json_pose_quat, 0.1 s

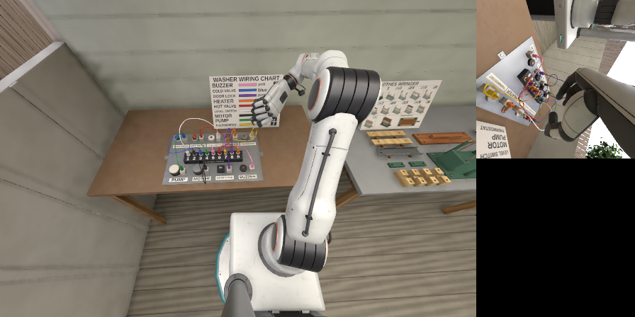R 604 93 241, 25 79 -56, -97 16 -20, 21, tips 24 37 155, 24 97 156, 8 62 106, -14 57 93, -31 55 84. Base. Head 0 56. Camera 12 156 751, 55 0 -83, 0 -100 0
{"arm": {"position": [0.604, 0.093, 0.241], "rotation": [0.410, -0.605, 0.642, 0.232], "gripper": 0.021, "thumb": [0.024, 0.037, 0.155], "index": [0.024, 0.097, 0.156], "middle": [0.008, 0.062, 0.106], "ring": [-0.014, 0.057, 0.093], "little": [-0.031, 0.055, 0.084]}, "base": [0.000, 0.000, 0.000], "head": [0.000, 0.984]}

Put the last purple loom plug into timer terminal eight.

{"arm": {"position": [0.640, 0.097, 0.257], "rotation": [0.442, -0.614, 0.623, 0.197], "ring": [-0.014, 0.057, 0.094], "little": [-0.030, 0.055, 0.084]}}
